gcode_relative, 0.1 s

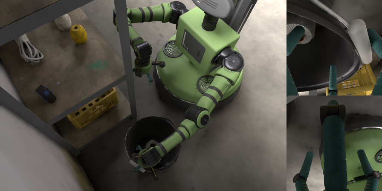R 411 -42 371, 0 0 -100, 0 -100 0, 102. L 653 280 234, 9 -21 -97, 94 34 1, 102. Camera 759 460 1406, -25 -36 -90, -81 58 -1

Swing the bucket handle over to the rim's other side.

T2 G91 G1 X-4.7 Y-1.5 Z14.1 A-0.3 B0.4 C-0.1 S102.0
